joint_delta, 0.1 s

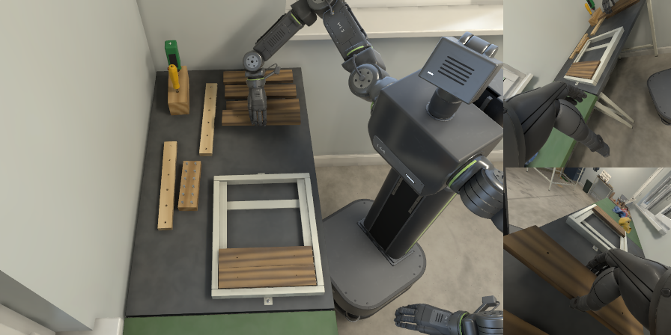R joints 45 112 -84 105 146 -51 -99, 256 -472 854, -8 4 -100, 50 87 0, 54, tips 14 7 105, 17 73 105, 3 73 105, -11 73 102, -23 74 92. L joints 115 108 -112 128 109 -67 -43, 331 341 957, 0 0 -100, -50 87 0, 81, tips 13 10 103, 18 -89 104, 3 -90 105, -11 -90 102, -24 -88 86. Torso joints 686. Base. Camera 792 322 1993, -28 -46 -84, -85 53 0

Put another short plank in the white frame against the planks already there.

R472480591589431547652485t498525496i499486499m501491499r500495500l501500500 B500500500
